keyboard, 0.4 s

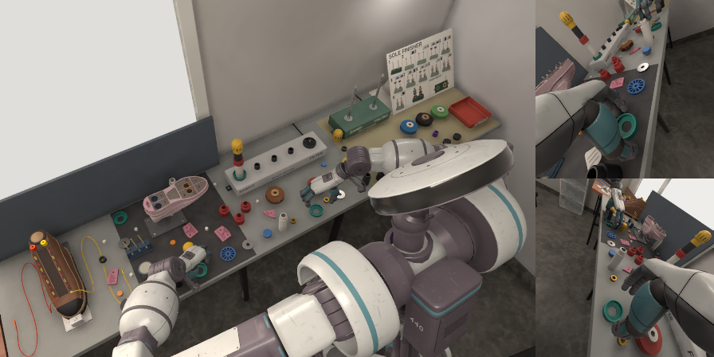R 217 1324 838, -1 100 0, -100 -1 -8, 72, tips 21 12 153, 33 104 155, 9 105 154. L -244 1383 573, 0 100 1, -37 0 -93, 72, tips 22 -12 153, 34 -104 155, 9 -105 154. Base. Camera 1403, 1 81 58, 100 -1 0

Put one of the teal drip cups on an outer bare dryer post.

L> r3 x11 thumb 0 -6 0 index 0 7 0 middle -1 6 0
